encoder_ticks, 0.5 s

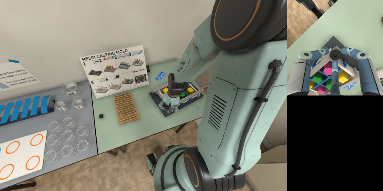R joints 11 15 139 4 19 -39, 290 -63 888, -1 0 -100, 92 39 -1, 37, tips 0 -27 147, 23 13 146, -23 13 147. Torso joints 278. Base. Camera 39 187 1515, 51 -18 -84, -33 -94 0
2178,2218,3631,2097,2263,1609,37,0,-27,147,23,13,146,-23,13,147,278,0,0,2048

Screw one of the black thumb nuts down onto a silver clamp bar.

2177,2217,3632,2094,2261,856,37,0,-26,147,23,13,146,-23,13,146,278,0,0,2048
